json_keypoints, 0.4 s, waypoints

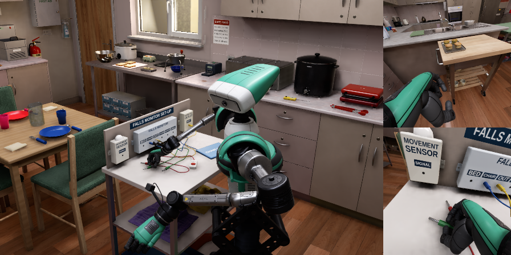R 486 -439 4, 33 25 -91, 59 -80 -1, 2, tips 18 33 107, 18 57 109, 6 43 74, -10 40 66, -22 39 60. L 418 436 165, 44 -26 -86, -50 -86 0, 13, tips 17 -27 107, 17 -67 108, 7 -44 74, -10 -41 66, -21 -39 60. Base. Camera 192 1443 998, 3 -93 -37, -100 -3 1
{"right": {"points": [446.0, -469.6, 113.2, 479.2, -430.4, 4.2, 492.5, -448.4, 4.1], "thumb": [17.6, 32.9, 107.2], "index": [18.3, 57.2, 108.8], "middle": [6.2, 43.4, 74.4], "ring": [-10.1, 40.1, 65.9], "little": [-21.6, 39.0, 59.9]}, "left": {"points": [365.1, 466.7, 268.2, 409.7, 421.4, 165.0, 426.4, 450.3, 165.0], "thumb": [16.9, -27.0, 106.6], "index": [17.3, -66.8, 107.8], "middle": [6.5, -44.0, 74.1], "ring": [-10.0, -40.6, 65.7], "little": [-21.4, -39.1, 59.6]}, "base": [0.0, 0.0, 0.000]}

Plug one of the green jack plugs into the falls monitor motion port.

{"right": {"points": [446.2, -469.5, 113.1, 480.1, -431.3, 4.1, 492.0, -447.3, 4.0], "thumb": [19.8, 52.0, 95.9], "index": [22.5, 40.0, 96.7], "middle": [6.2, 43.5, 69.1], "ring": [-10.0, 40.1, 61.1], "little": [-20.1, 39.1, 55.2]}, "left": {"points": [365.3, 466.8, 268.0, 409.9, 421.8, 164.9, 426.5, 450.2, 164.8], "thumb": [16.9, -27.1, 106.6], "index": [17.9, -66.5, 107.7], "middle": [6.5, -43.8, 73.7], "ring": [-10.1, -40.7, 65.4], "little": [-21.2, -39.2, 59.7]}}
